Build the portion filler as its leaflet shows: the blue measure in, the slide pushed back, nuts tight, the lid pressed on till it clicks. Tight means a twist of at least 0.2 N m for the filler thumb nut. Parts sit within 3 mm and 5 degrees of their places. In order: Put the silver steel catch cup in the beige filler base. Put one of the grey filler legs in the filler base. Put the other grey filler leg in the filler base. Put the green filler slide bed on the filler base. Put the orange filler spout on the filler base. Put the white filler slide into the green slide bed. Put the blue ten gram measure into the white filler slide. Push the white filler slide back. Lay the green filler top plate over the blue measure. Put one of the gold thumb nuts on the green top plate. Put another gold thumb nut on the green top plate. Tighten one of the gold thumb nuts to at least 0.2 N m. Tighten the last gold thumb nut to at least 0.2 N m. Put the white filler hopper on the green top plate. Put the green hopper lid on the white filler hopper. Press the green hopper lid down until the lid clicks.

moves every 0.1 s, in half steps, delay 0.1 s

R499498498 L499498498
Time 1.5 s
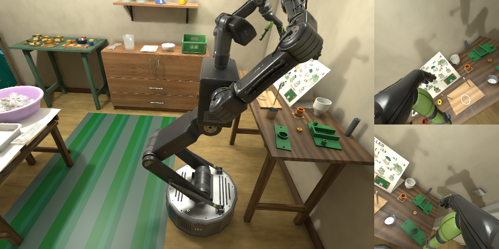C537 R627565471500600499599500489096t515488623i521606624m504606625r487607622l472604602e585537402 L626570558500600501401500510096t515512623i521394624m504394625r487393622l472396602e559571598

hold
Li501500500r500511501l500502501
Li502500500m501500500r500542494l502524507
Li502500500m502500500r502563467l506554496
Lr503549448l507560468
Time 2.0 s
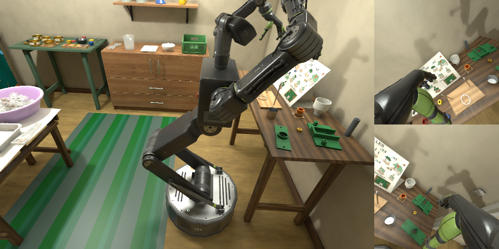C537 R627565471500600499599500489096t515488623i521606624m504606625r487607622l472604602e585537402 L626570558500600500401500510096t515512623i523395624m505394625r488439612l474425609e559571598

Ll505537455
Ll501510466
hold
Lr500500498l500498495
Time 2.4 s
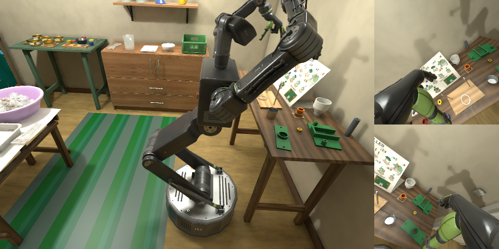C537 R627565471500600499599500489096t515488623i521606624m504606625r487607622l472604602e585537402 L626570558500600500401500510096t515512623i523394624m506394625r490460570l478462562e559571598

Lr500499496l501499497
Ri501500500r500489501l500498501
Ri502500500m501500500r500458494l502476507 Lr500500498l500500499
Ri502500500m502500500r502437467l506446496 Lr500500499
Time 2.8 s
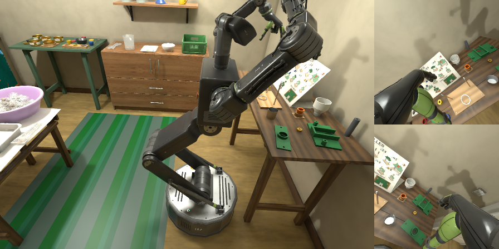C537 R627565471500600499599500489096t515488623i522605624m504606625r487588622l472597606e585537402 L626570558500600500401500510096t515512623i523394624m506394625r490460567l479461560e559571598

Rm502500500r503451448l507440468
Rr502479458l505463455
Rl501490466
hold
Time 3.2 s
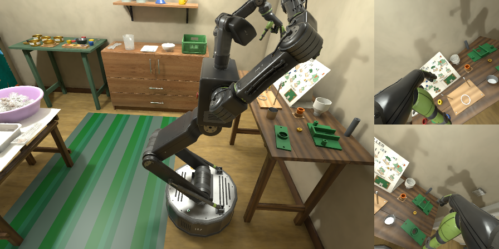C537 R627565471500600499599500489096t515488623i523606624m506606625r490540571l479538566e585537402 L626570558500600500401500510096t515512623i523394624m506394625r490460566l479461560e559571598

Rr500500498l500502495
Rr500500498l500501497 B501503500
Rr500500498l501500498 B503510501
Rr500500498 B507520503
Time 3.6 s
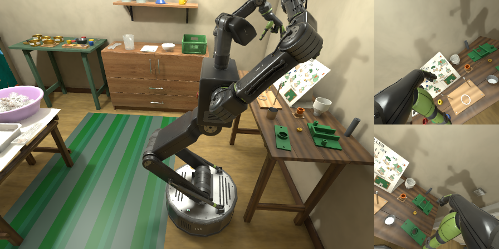C537 R627565472501600500599499489096t515488623i523606624m506606625r490539568l478539560e586537403 L626570558500600501401500510096t515512623i523394624m506394625r490460566l479461560e560571600

B510531504
B513540504
Rr500501499 B515546505
B517551506
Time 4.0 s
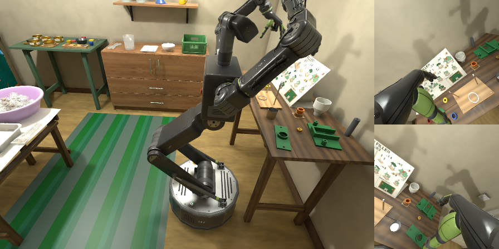C537 R634565490500600499600499491096t515488623i523606624m506606625r490540567l479539560e594537420 L632570576500600501400500509096t515512623i523394624m506394625r490460566l479461560e565571616

B518554506
B518556506
B518555507
B517552506
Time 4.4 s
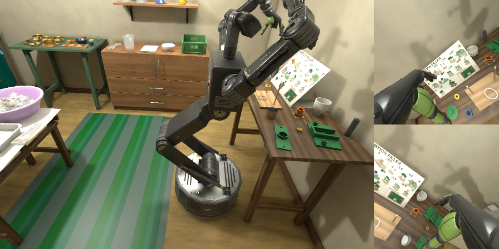C537 R645565515500600499600500492096t515488623i523606624m506606625r490540567l479539560e605537444 L641570602500600500400500507096t515512623i523394624m506394625r490460566l479461560e572571639

B516548506
B514542505
L497496492 B511534504
B508524502
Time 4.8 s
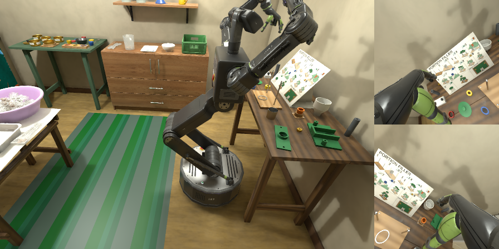C537 R652565535500600499600500494096t515488623i523606624m506606625r490540567l479539560e613537462 L647571621500600500400500505096t515512623i523394624m506394625r490460566l479461560e578570657

B505515502
hold
hold
hold
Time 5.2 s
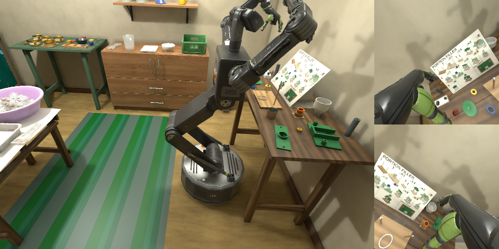C537 R654565538500600499600500494096t515488623i523606624m506606625r490540567l479539560e615537466 L648570624500600501400500505096t515512623i523394624m506394625r490460566l479461560e579570661

hold
hold
hold
hold
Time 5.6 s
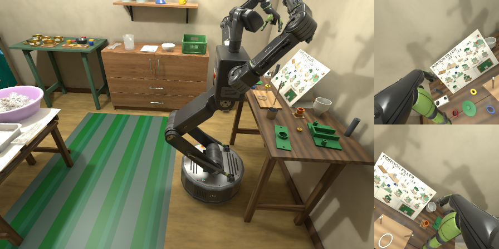C537 R653565539500600499600500494096t515488623i523606624m506606625r490540567l479539560e615537467 L648570625500600500400500505096t515512623i523394624m506394625r490460566l479461560e579571661

hold
hold
L499498498
L499500504
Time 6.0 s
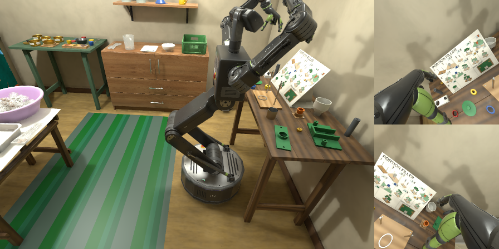C537 R653565538500600500600500494096t515488623i523606624m506606625r490540567l479539560e615537466 L648570624500600501400500505096t515512623i523394624m506394625r490460566l479461560e579571661

L499500511497498499500
L501500516496498499500e493510504
L501500523496498499500e489510504
L501500529495496497500e487516506
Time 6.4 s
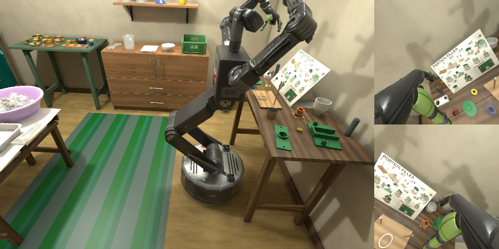C537 R653565539500600499600500494096t515488623i523606624m506606625r490540567l479539560e615537467 L648571629501600497400501503096t515512623i523394624m506394625r490460566l479461560e577573662

L501504535495496497500e488522508
L501508542493496498500e491526510
L503512546491496499500e491530510
L505514547491498497500e491532510
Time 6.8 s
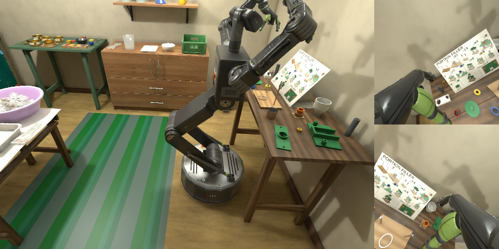C537 R653565539500600499600500494096t515488623i523606624m506606625r490540567l479539560e615537466 L649573639502600491400503500096t515512623i523394624m506394625r490460566l479461560e575578664

L508518548491498497500e492534509
R499498498 L508522548491498497500e497536509
L512526547491500499500e503540509
L517530545491502499500e507538508
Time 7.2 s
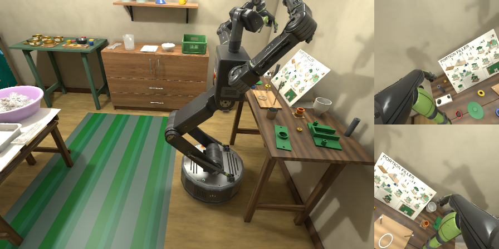C537 R653565539500600500600500494096t515488623i523606624m506606625r490540567l479539560e615537467 L651578648504599484400504500096t515512623i523394624m506394625r490460566l479461560e575586666

L520536542491504499500e511538507
L525536536491504499500e513540506
L529538530493506498500e521532506
L534538525496508499500e525530504
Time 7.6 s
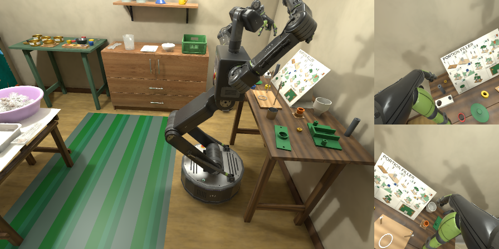C537 R653565539500600499600500494096t515488623i523606624m506606625r490540567l479539560e615537466 L657586656504597477400505503096t515512623i523394624m506394625r490460566l479461560e578594667

L536536520497510499500e531524504
L540534512498510501500e534522499
L542530507500510500500e535518499
Re501498504 L543526502504512499500e535510497
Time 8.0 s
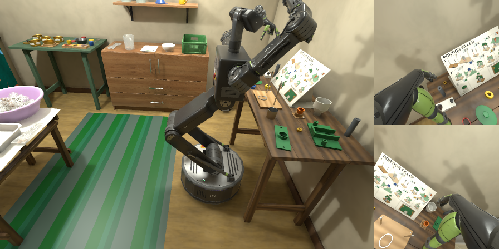C537 R653565539500600499600500494096t515488623i523606624m506606625r490540567l479539560e615537466 L665594659502597475401505511096t515512623i523394624m506394625r490460566l479461560e585599667

L542522499506512500500e536504494
Re501500504 L542516499508512499500e536496494
L540512495508512499500e533492491
L537504496510510499500e531490492
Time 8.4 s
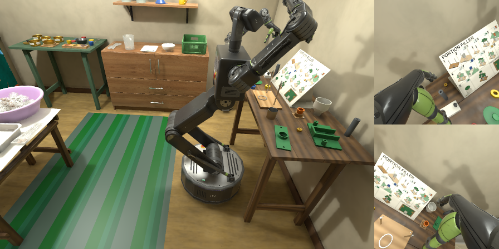C537 R654565539500600499600500494096t515488623i523606624m506606625r490540567l479539560e615537466 L674599659501598480402505520096t515512623i523394624m506394625r490460566l479461560e593599666

Re501500504 L532502495513508500500e527486493
L528498497513508500500e525484492
L525494498513508500500e518482492
L521492499512506498500e519484494
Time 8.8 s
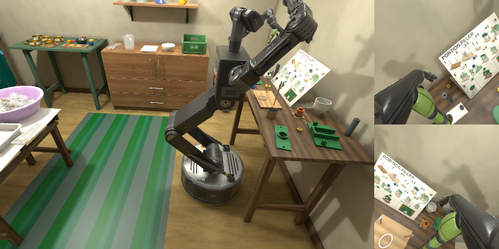C537 R654565539500600499600500494096t515488623i523606624m506606625r490540567l479539560e615537466 L681599659499599489404502527096t515512623i523394624m506394625r490460566l479461560e599595664

L517490501512504498500e511484494
L513490502511504501500e513482494
L511488501508504499500e511484494
L506490500508502499500e505488496
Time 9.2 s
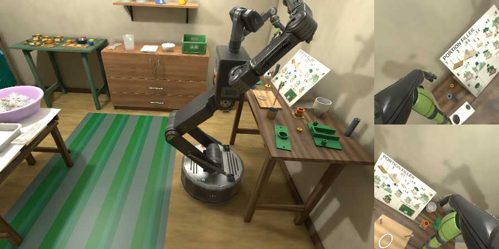C537 R654565539500600499600500494096t515488623i523606624m506606625r490540567l479539560e615537466 L685597661500600497405500531096t515512623i523394624m506394625r490460566l479461560e602591663

L504490501
L502492499504500499500
hold
L499498498502500499500
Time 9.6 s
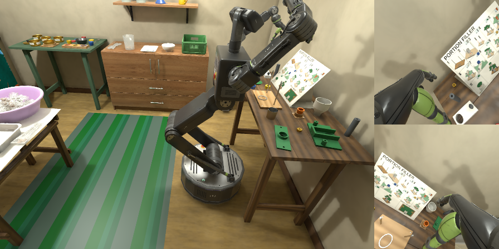C537 R654565539500600499600500494096t515488623i523606624m506606625r490540567l479539560e615537467 L686596661500600500405500531096t515512623i523394624m506394625r490460566l479461560e603590662

hold
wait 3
L497496497
L494494496
hold
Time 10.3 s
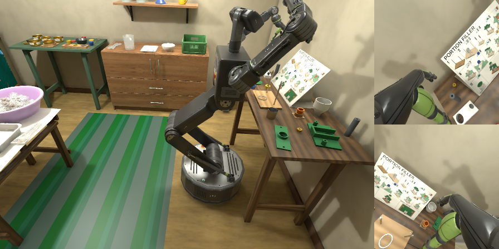C537 R654565539500600499600500494096t515488623i523606624m506606625r490540567l479539560e615537467 L685596661500600500405500531096t515512623i523394624m506394625r490460566l479461560e603590662

hold
hold
R496510493500492500500t500508501i500489501m500492500 L506512498t500492501i500511501m500508500
R493522485500482500500t500512501i500485501m500488500 L512532498t500488501i500515501m500512500
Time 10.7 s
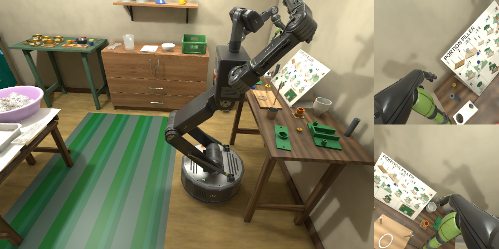C537 R653567538500600499600500499092t515493624i523598626m506601625r490540567l479539560e616538465 L686598661500600500405500531092t515507624i523402626m506399625r490460566l479461560e603590662

R490540476500468500500t500514501i500487500m500488500 L522560497t500486501i501513500m500512500
R485556469500456500500t500511500i501496500m500489500 L531580498t500488500i501511500m500512500
R483568461503448501500t500506500i501497500m500495500e523552416 L535592497t500487500i500512500m500512500
R482576460503442501500t500501500i500499500m501500500e521562413 L535596499t500487500i500512500m500512500
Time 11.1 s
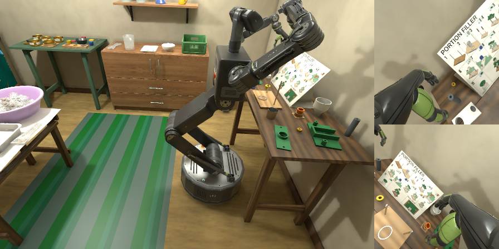C537 R651578532500600500596500527070t515505624i524590625m506590625r490540567l479539560e620546450 L692614660500600500405500531063t515493624i524416625m506413625r490460566l479461560e602595663

R480578458500440500500t500507500i500495500m500498500r500500499l500500499 L532596500502500499500t500488500i500506500m500512500
R478578459500440500500t500501500i500499500m500499500 L529590499t500497500i500505500m500505500
R480578460501440502500t500509500i500496500m500495500r500500498 L521568499t500498500m500505500
R480578458501440502500t500498500i500501500m500499500r500501500 L510544499t500501500i500501500m500501500
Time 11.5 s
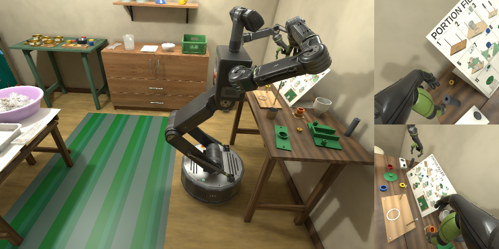C537 R647596524500600499574500567063t515509624i524586625m506588625r490540566l479539559e623564433 L699633660499600501405499532045t515484624i524425625m506423625r490460566l479461560e603599663

R480578458500440500500t500497500r500500501l500500501 L501520497t500494499i500503499m500504499r500500499l500500499
R478578459500440500500r500500501 Lt500497500i500501500m500501500r499500500l501500500
R478578459500440500500e484578453 L497496499t500492499i500505500m500504499r500500499l500500499
R480578458500440500500e480572458 Lt500499500i500500501m501500500r500500501l500500501
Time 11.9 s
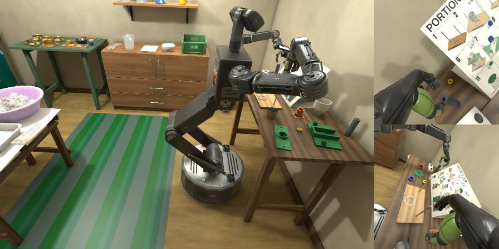C537 R642613516500600499537500593066t515507624i524587625m506588625r490540566l479539560e621583420 L699636660500600501405500531038t515479624i524427625m506426625r490460566l479461559e603600663

R482578460500438500500 Lt500502500i500499500
R482580460500438500500
R480582460500440500500
R480582458500440500500 Lr500500499l500500499
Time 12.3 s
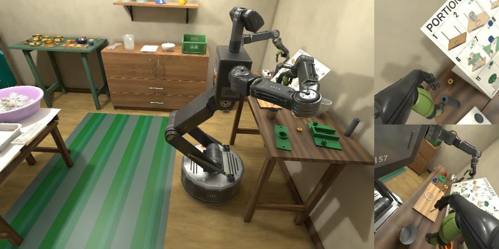C537 R638631507500600499492501600066t515506624i524587625m506588625r490540566l479539560e617598415 L699636660500600501405500531040t515481624i524426625m507426625r490460567l478461560e603600663

R481576462500444500500
R483570470500454500500e494532496
R489554479500468500500
R493536485500480500500
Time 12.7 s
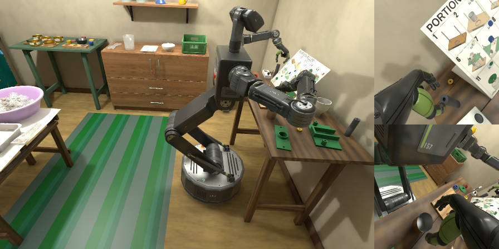C537 R635646501500600500459500591066t515506624i524587625m506588625r490540566l479539560e616606414 L699636660500600501405500531040t515481624i524426625m507426625r490460566l478461559e603600663

R496518493
R497506497
hold
hold
hold
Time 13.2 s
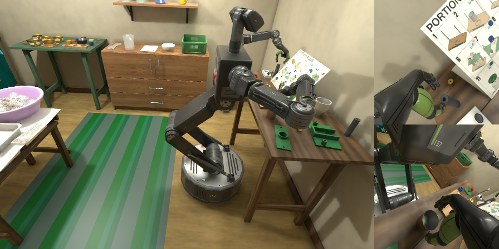C537 R634649500500600500455500589066t515506624i524587625m506588625r490540566l479539560e616607414 L699636660500600501405500531040t515481624i524426625m507426625r490460566l478461559e603600663

hold
hold
R499496496
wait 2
R497498499
hold
R497502499
R492514503499498498500
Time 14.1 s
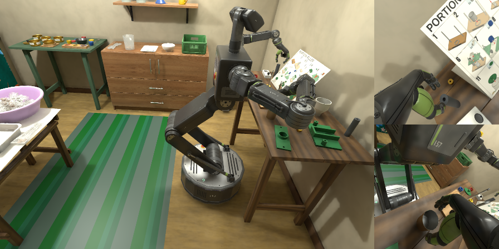C537 R634649500500600499455500590066t515506624i524587625m506588625r490540566l479539560e615607413 L699636660500600501405500531040t515481624i524426625m507426625r490460566l478461559e603600663

R489530506
R491540505t500507500i500497500m500497500r500500499l500500499
R496544501t500505500i500495500m500495500r500500499l501500500
R497528499t500504500i500495500m500495500r499500500
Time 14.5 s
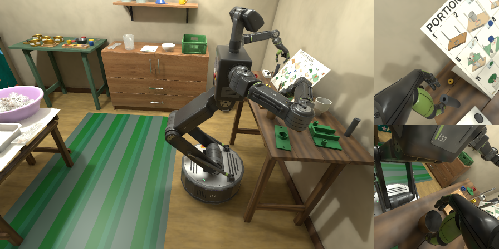C537 R633656501500600499455501589061t515510625i524586625m506586625r490540566l478539559e616611414 L699636660500600501405500531040t515481624i524426625m507426625r490460566l478461559e603600663

R499510498t500504500i500495500m500495500r500500501
R499502498i500495500m500495500
R497500499t500504500i500495500m500495500
Rt500504500i500495500m500495500
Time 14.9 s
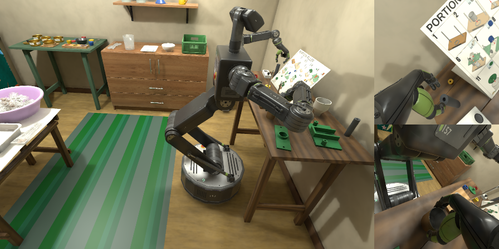C537 R633659501500600499455501589051t515514625i524579625m506580625r490540567l479539560e615612414 L699636660500600501405500531040t515481624i524426625m507426625r490460566l478461559e603600663

Rt500499500i500499500m500495500
Rt500501500i500499500m500499500
Rt501511499i499495500m500496499r500500498l500501498
Rt501522497i499490499m500492498r500500497l500500497
Rt502526495i499488498m500489497r500500497
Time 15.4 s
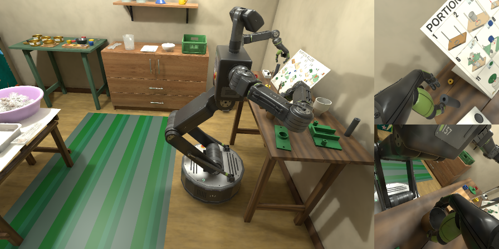C537 R633659501500600499455501589047t515514625i524577626m506577626r490540565l479539559e615612414 L699636660500600501405500531040t515481624i524426625m507426625r490460566l478461559e603600663

Rr500500497l501500497
Rt502526494i499485497m499486496r500500497
Rr500500497l501501498
R499494498i498485497r500500497l500500498
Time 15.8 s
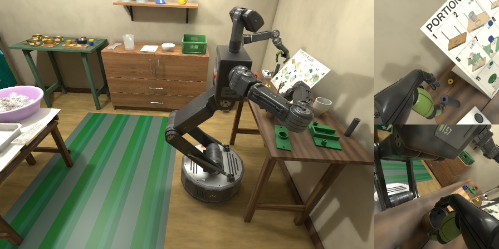C537 R633659501500600499455501589045t515516624i525577626m506576625r490540561l479539555e615612414 L699636660500600501405500531040t515481624i524426625m507426625r490460566l478461559e603600663

R497488499
R496472501m500487496r500501497l500500498
R491456510502498499500
R477452537500494500500e532480521
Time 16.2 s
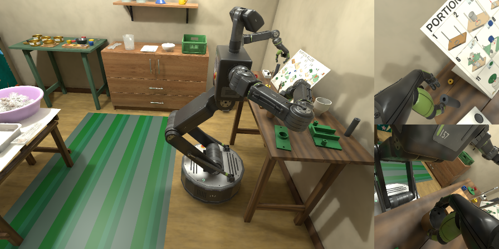C537 R633653502501600500454501589045t515516624i524577625m506576625r490541558l479540553e616610414 L699636660500600501405500531040t515481624i524426625m507426625r490460566l478461559e603600663

R460458564500490500500r499501498l500501499e555478543
R452472584500488500500e570486565
R455486591500488500500e575494580
R469492595500486500500r500502499l500501499e577494597
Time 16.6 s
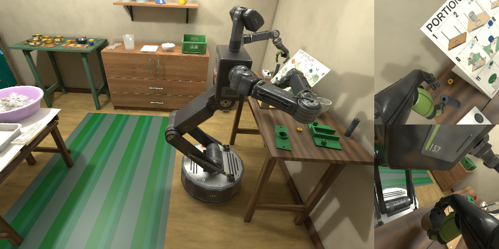C537 R624648519501600499447501585045t515516624i524577625m506576625r490542556l478541552e631607427 L699636660500600501405499531040t515481624i524426625m507426625r490460566l478461559e603599663

R489494599502486499500e570494601
R514494597502486499500e559496607
R536494593502486499500e547500602 Le496492499
R550500586502488499500e535502598
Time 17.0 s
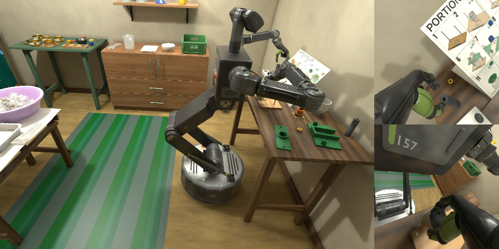C537 R627647541501600499438501578045t515516624i524577625m506576625r490543556l478541551e645606450 L699636660500600501405500531040t515481624i524426625m507426625r490460566l478461559e603599663

R554506579501490497500
R542518556501492497500
R523524532501494497500
R510516511
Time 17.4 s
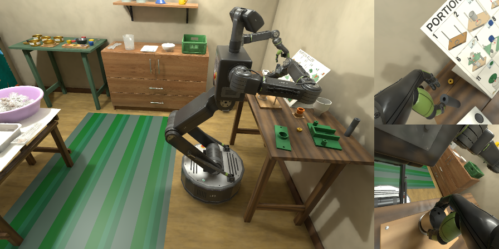C537 R637650554501600499433502574045t515516624i524577625m506576625r490543556l478541551e649608464 L699636660500600501405500531040t515481624i524426625m507426625r490460566l478461559e603599663

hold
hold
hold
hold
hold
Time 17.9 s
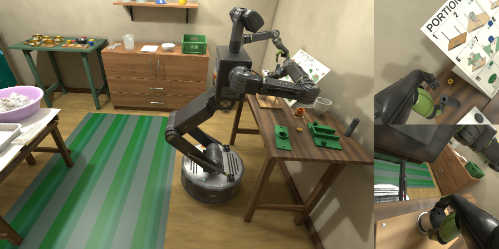C537 R637651554502600499433502574045t515516624i524577625m506576625r490543556l478541551e649608465 L699636660500600501405500531040t515481624i524426625m507426625r490460566l478461559e603599663

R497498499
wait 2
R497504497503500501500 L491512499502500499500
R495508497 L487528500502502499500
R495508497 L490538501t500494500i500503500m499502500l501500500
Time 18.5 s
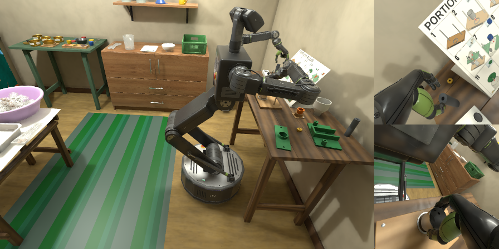C537 R637652554501600500433501574023t515530622i523568624m506567623r490543556l478541551e648610464 L698639661500600501405499532040t515481624i524426625m507426625r490460566l478461559e601600664

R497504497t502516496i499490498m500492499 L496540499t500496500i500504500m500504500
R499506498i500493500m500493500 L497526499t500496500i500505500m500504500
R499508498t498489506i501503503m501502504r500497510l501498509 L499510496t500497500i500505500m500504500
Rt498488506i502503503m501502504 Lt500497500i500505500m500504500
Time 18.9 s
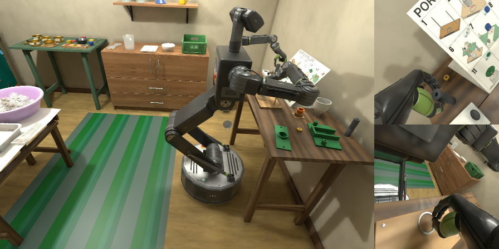C537 R637654554501600500433501574003t517542620i523559624m506559623r490542558l478540553e648611464 L698646661500600501405500532030t515476624i524432625m506430625r490460566l479461559e601601664

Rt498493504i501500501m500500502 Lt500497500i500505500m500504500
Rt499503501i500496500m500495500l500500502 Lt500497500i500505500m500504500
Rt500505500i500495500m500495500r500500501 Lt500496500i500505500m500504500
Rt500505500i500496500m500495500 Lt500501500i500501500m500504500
